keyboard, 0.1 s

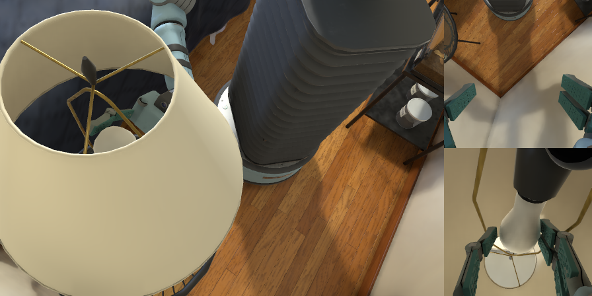R -79 467 194, -41 -61 -68, 80 13 -59, 66. L 592 449 191, 0 100 0, 98 0 20, 120. Camera 1534, 14 91 38, 99 -15 0

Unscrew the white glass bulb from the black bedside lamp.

R> d1 s1 e5
